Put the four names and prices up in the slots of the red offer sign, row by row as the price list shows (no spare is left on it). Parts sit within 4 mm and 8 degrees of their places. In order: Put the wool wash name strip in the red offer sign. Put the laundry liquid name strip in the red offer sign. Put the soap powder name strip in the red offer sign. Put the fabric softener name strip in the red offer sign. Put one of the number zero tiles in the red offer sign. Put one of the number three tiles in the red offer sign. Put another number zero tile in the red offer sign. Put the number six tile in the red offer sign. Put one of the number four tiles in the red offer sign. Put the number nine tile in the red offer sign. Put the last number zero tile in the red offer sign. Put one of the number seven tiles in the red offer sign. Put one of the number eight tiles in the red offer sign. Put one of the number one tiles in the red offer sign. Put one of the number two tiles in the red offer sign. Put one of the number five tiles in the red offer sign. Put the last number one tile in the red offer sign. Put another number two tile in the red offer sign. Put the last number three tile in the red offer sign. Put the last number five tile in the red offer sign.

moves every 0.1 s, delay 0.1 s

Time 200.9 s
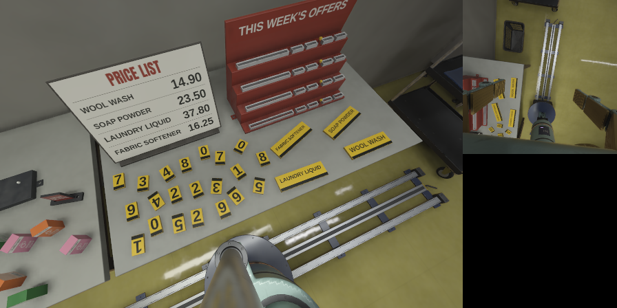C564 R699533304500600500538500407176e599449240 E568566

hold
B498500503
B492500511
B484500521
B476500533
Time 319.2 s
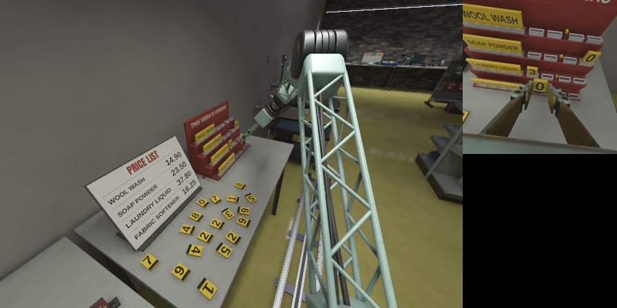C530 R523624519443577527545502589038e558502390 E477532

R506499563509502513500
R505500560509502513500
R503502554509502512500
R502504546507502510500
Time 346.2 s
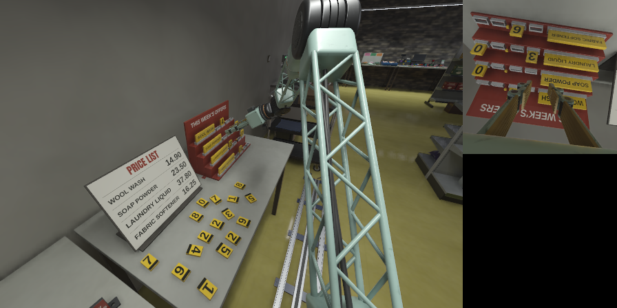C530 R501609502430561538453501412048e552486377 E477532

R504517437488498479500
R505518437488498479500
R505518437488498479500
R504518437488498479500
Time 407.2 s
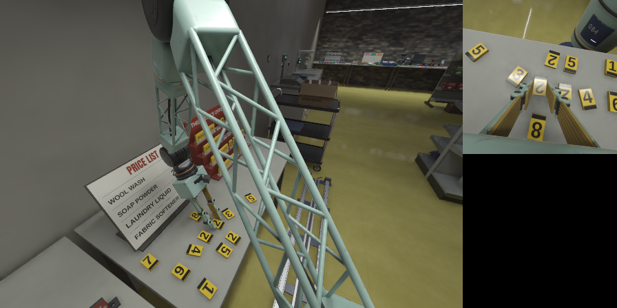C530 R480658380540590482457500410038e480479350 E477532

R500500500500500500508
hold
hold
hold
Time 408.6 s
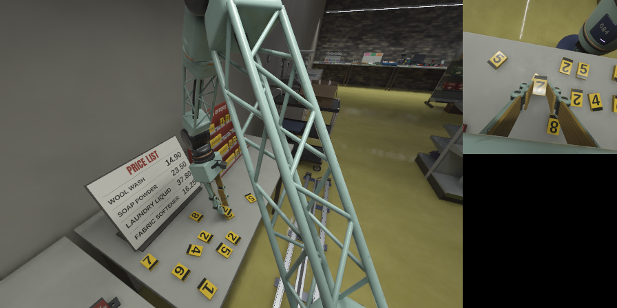C530 R491648394525596486456499410038e496469347 E477532

R535490552510501515500
R533491554510500515500
R532492556510500515500
R531492558510500515500
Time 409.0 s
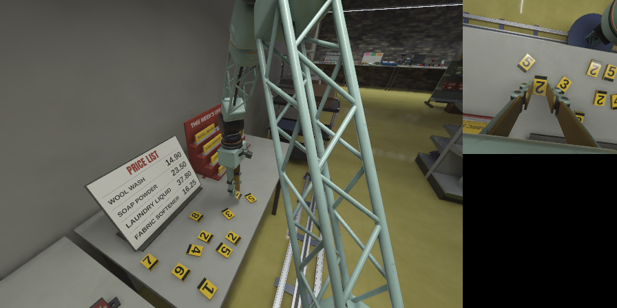C530 R506644416503600497456499410038e518465349 E477532

R529493560510501516500
R526494561510501516500
R525495563510501517500
R522496565511501517500
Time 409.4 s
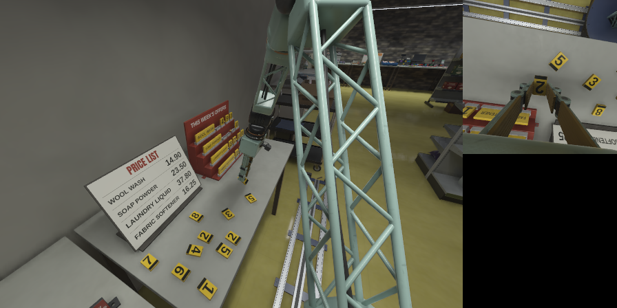C530 R517641440481598508455498411038e536468356 E477532

R520496567511501517500
R517497567511501517500
R514498568511501518500
R512498568511501518500
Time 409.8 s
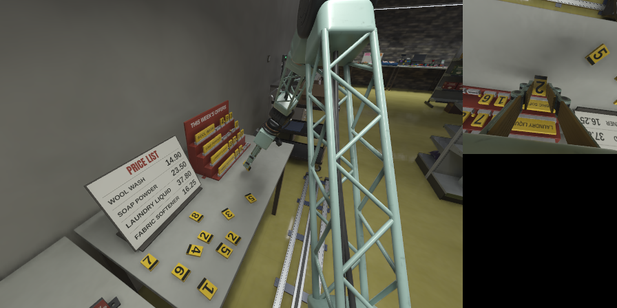C530 R526639467460590519455498411038e551477368 E477532

R510499569511502518500
R507500569511502518500
R504501570511502518500
R502502569511502518500
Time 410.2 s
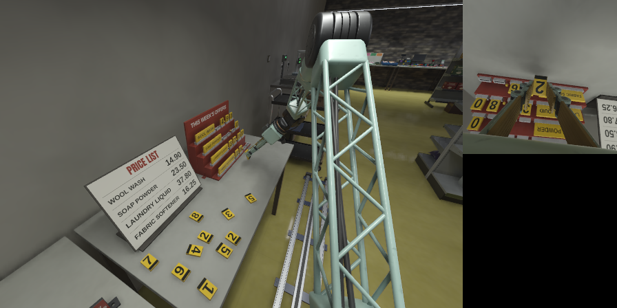C530 R531639495441576528455498411038e564494383 E477532

R501502569511502518500
R499503567511503518500
R496505563510503517500
R495508553509503514500
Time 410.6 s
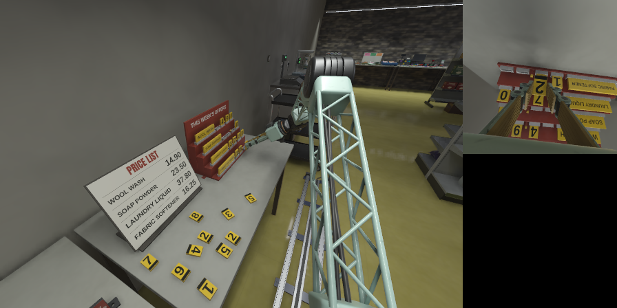C530 R532639522426558535455498410038e573517398 E477532

R495509541507503511500
R496510527506503508500
R496511515504502505500
R497510506502502503500
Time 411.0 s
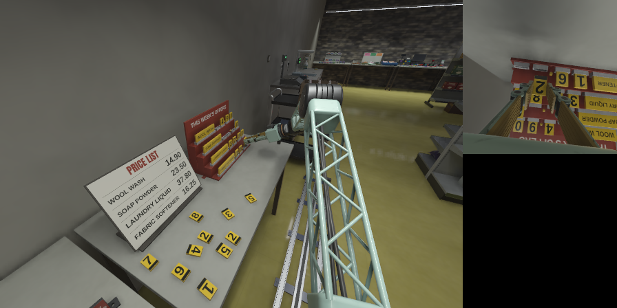C530 R531643538420546540454499411038e576538407 E477532

R497507502
R498503500
hold
R499501499
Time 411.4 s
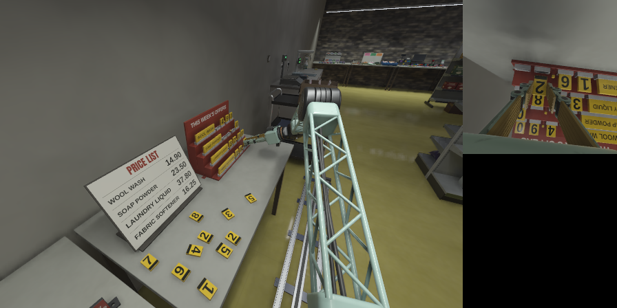C530 R530645539420543542453499412038e576541409 E477532

hold
hold
R500501500
R500503500
R500505500500499500500
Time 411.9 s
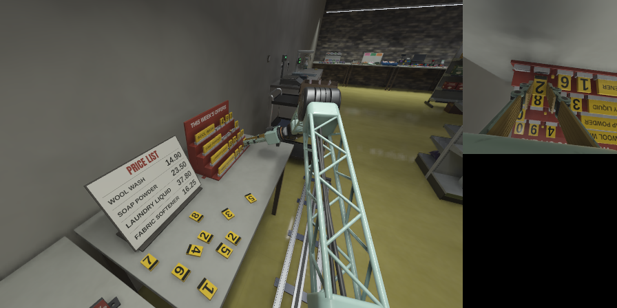C530 R530646539420544542453499412038e576541409 E477532

R499507499
R500508499
R500509500
R500510500
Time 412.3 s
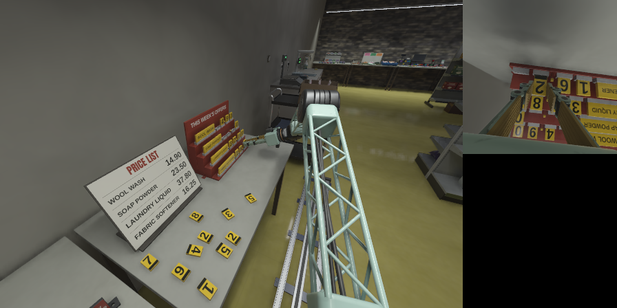C530 R530648538420544541454499411038e576543410 E477532

R500510500
R500507500
R500504500
hold
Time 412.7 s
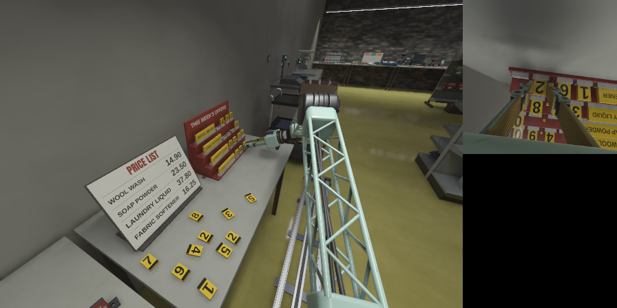C530 R530652539420543542454499411038e577546410 E477532

hold
R499502499500500500510
R499502499500500500500
hold
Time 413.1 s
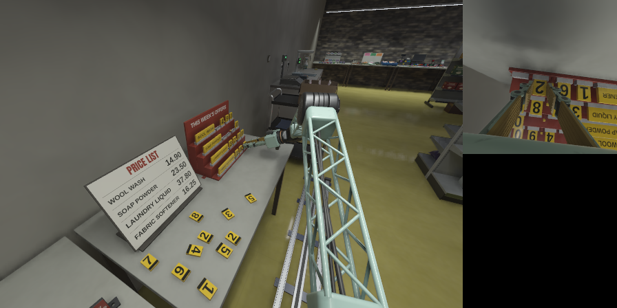C530 R530652539420543541454499411038e577546411 E477532

hold
R501499500
R503497499
R506494497
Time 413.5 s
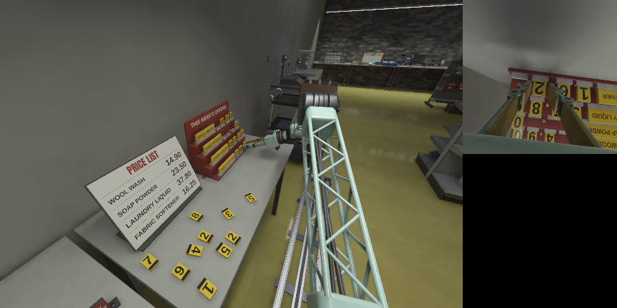C530 R530652538420544541454499411048e577546410 E477532

R510491494
R512490488503499498500
R511490481506498496500
R508491473510497493500
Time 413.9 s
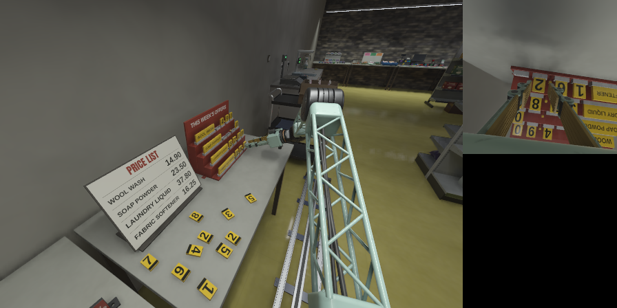C530 R534649535420543542454503411048e579541408 E477532

R505493465514495489500
R502496459517493486500
R499498455518492483500
R497500454518491482500
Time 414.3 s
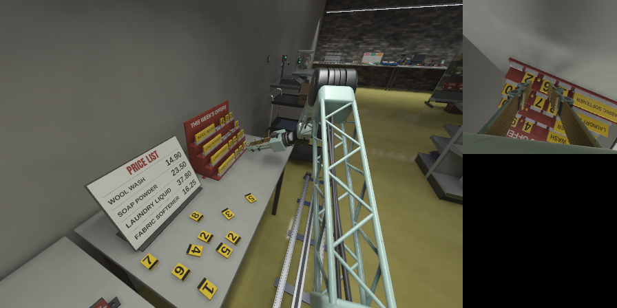C530 R536646520425545548462529412048e579525401 E477532

R495499454518490480500
R495501455517489479500
R495500454516488478500
R496500454515487478500
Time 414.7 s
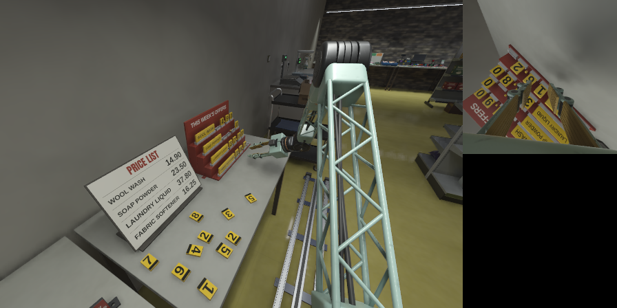C530 R535646501433551553484561422048e576508391 E477532

R495499454515487477500
R495500454514486476500
R494500454513485476500
R495500454511484476500
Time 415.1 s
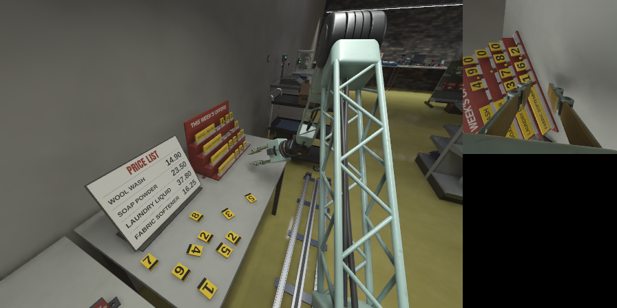C530 R533646482442559556519577439048e571494381 E477532

R495500454511482475500
R495499453510481474500
R494500453509480473500
R494500452508479473500
